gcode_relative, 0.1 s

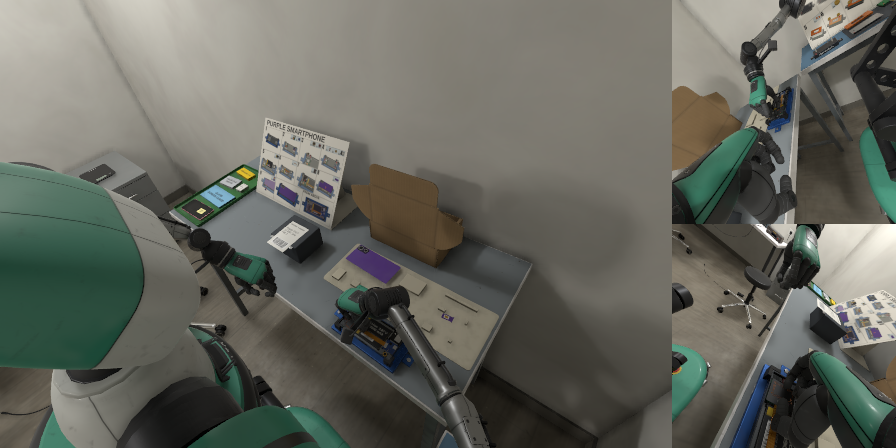R 384 20 23, 0 3 -100, 4 100 3, 6, tips 17 32 105, 18 62 107, 6 43 74, -10 40 66, -22 39 60. L 271 233 72, 7 -12 -99, -48 87 -14, 8, tips 17 -31 106, 18 -63 107, 6 -44 74, -10 -40 66, -21 -39 60. Base. Camera 124 -321 760, 45 58 -67, 70 -70 -14

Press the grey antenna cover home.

T1 G91 G1 X0.0 Y0.0 Z0.0 A0.0 B0.0 C0.0 S1.0
T1 M100 (thumb) 1.0 4.0 -2.1
T1 M100 (index) 1.0 -2.9 -2.1
T1 M100 (middle) 0.1 0.0 -2.1
T1 M100 (ring) -0.1 -0.2 -1.3
T1 M100 (little) 0.8 0.0 -2.1
T2 G91 G1 X0.0 Y0.0 Z0.0 A0.0 B0.0 C0.0 S8.2
